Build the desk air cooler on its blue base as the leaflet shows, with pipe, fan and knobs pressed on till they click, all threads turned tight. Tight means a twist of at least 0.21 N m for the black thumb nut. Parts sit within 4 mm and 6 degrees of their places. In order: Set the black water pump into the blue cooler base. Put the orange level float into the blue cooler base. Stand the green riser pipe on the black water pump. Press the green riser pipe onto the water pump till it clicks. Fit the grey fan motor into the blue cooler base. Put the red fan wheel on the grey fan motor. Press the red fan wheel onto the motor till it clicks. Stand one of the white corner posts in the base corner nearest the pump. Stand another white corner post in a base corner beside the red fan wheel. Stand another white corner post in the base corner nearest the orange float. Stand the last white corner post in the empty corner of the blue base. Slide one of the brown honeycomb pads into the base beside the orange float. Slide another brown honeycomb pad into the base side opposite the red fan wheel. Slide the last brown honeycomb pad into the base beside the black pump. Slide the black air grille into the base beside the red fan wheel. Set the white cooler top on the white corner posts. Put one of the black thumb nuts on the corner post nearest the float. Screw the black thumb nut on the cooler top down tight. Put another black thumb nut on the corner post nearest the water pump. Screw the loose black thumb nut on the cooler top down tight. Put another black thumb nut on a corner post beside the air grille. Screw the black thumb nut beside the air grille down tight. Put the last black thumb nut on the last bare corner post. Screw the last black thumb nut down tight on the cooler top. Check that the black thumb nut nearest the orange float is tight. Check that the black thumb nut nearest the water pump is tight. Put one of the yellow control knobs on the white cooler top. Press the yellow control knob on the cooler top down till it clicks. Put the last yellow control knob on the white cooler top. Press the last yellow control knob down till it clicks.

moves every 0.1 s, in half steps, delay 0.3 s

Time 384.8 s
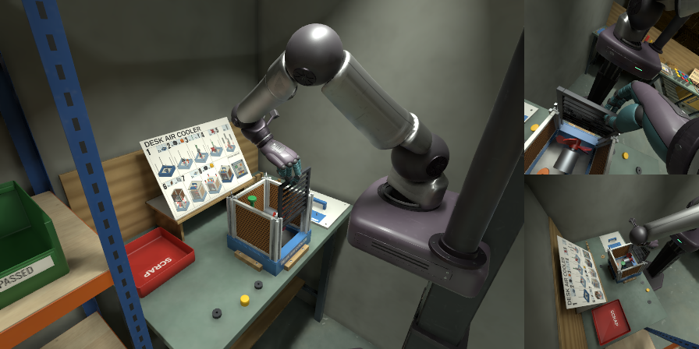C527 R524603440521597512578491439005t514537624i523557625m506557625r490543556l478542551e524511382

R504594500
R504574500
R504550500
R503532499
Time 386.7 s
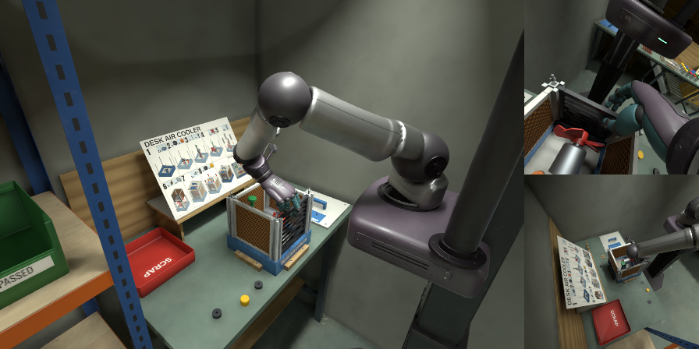C527 R524630440520597512578491439026t514526625i523567625m506567625r490542558l478540552e513529383

R503482499r500499505
R503456499r500500502l500500502
R507426511499492502500r500500502l500500501
R514404532499478502500
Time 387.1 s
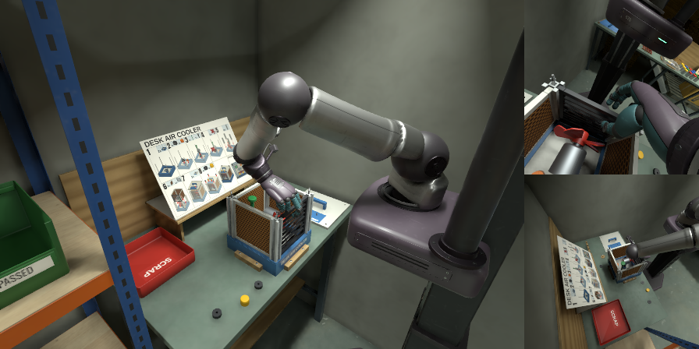C527 R524630440520597512578491439034t515522625i523571625m506571625r490540563l478539556e513529383

R526406565495460504500l501500501
R541424602493442503500
R555456629492434505500
R566490646492432502500l500499501
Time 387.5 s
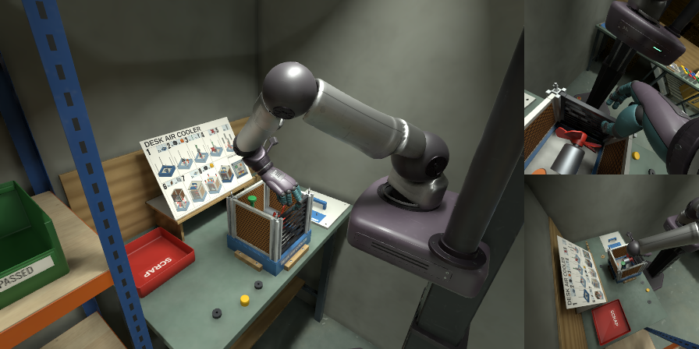C527 R524622441519597512580492441034t515522625i523571625m506571625r490540566l478540558e516523382

R573518650492436502500
R575540649493438500500
R577554647493442500500
R576564645493442500500
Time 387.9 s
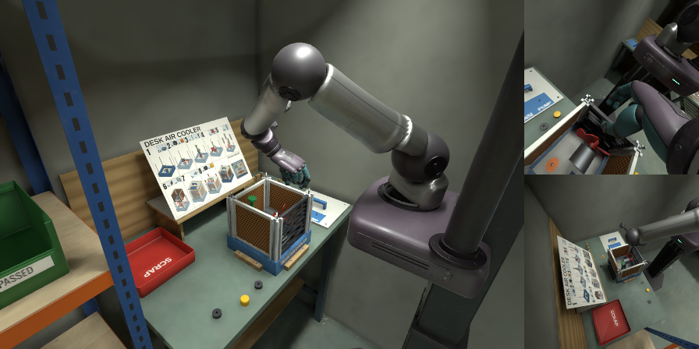C527 R531613458513598514595492468034t515522625i523571625m506571625r490540566l479539559e519517387

R575570642493442500500
R575576639493440500500
R574582636494438499500
R574588632492436498500
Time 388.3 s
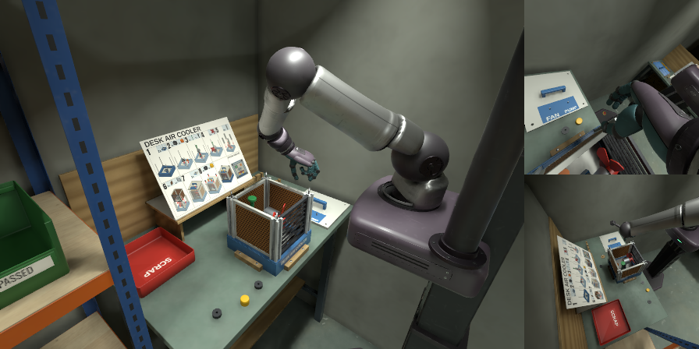C527 R541620480508599512600492499034t515522625i523571625m506571625r490540566l478539560e516520399

R572594628492432498500
R571600623492428498500
R566610615492424498500
R560618605493426496500
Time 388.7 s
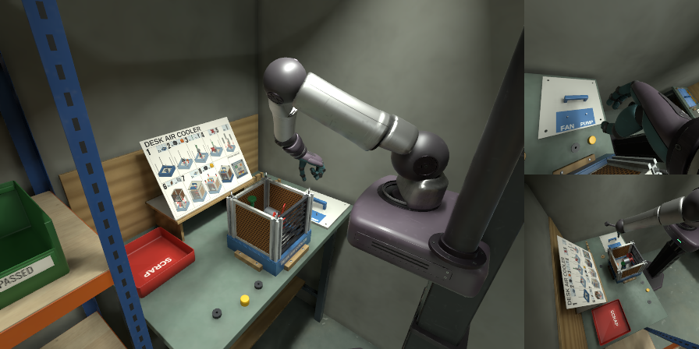C527 R551631501505599510595492531034t515522625i523571625m506571625r490540566l478539560e515526416

R549620581493436496500
R533612553498454496500
R520590529498474499500
R510558511
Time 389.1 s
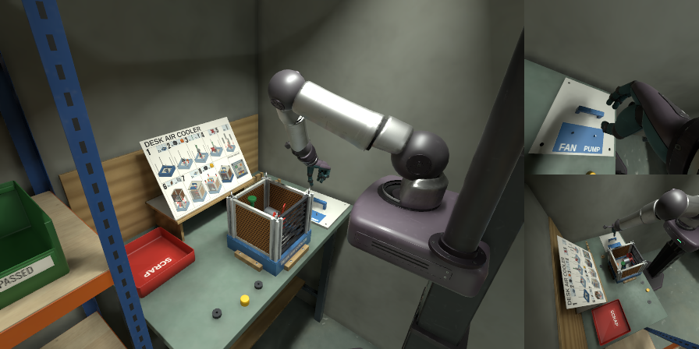C527 R561647519504600507577493564034t515522625i523571625m506571625r490540566l478539560e519535436

hold
R503510499500498500500
hold
hold
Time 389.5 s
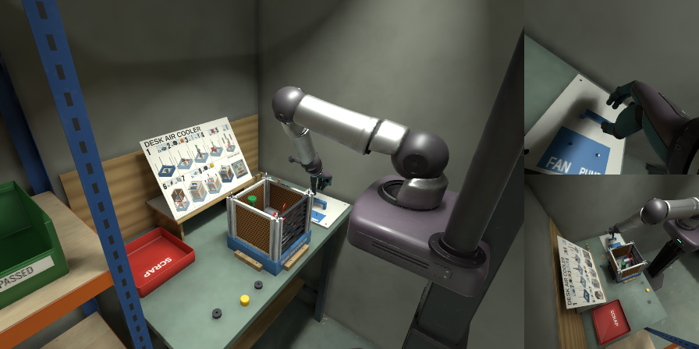C527 R565661526505600505563493578034t515522625i523571625m506571625r490540566l478539560e521547446

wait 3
R501500498
hold
hold
R504522493
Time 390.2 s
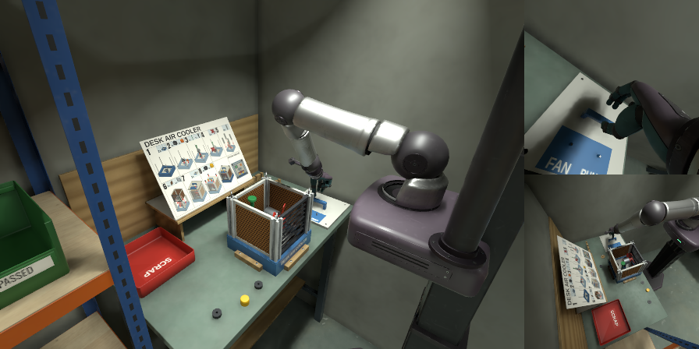C527 R565663526505600505562493578034t515522625i523571625m506571625r490540566l478539560e521548446

R506542490
R506556490
R504554493
R504540498
hold
R503508499502500501500
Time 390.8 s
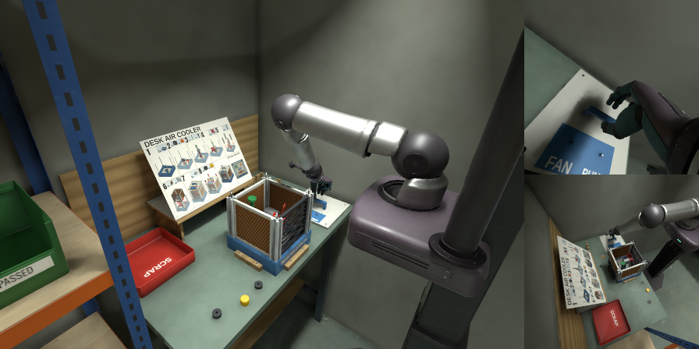C527 R566667525505600505562493578034t515522625i523571625m506571625r490540566l478539560e520552446

hold
hold
hold
Rt500506500i500495500m501495500
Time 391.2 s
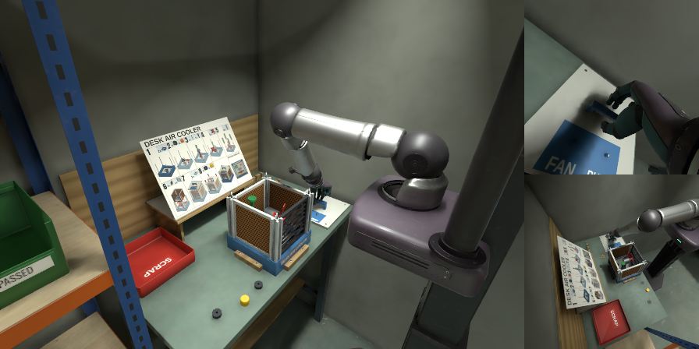C527 R566673524505600505562493578034t515522625i523571625m506571625r490540566l478539560e520557447

hold
Rt500506500i500495500m500495500
Rt500505500i500495500m500495500
Rt500505500i500495500m500495500
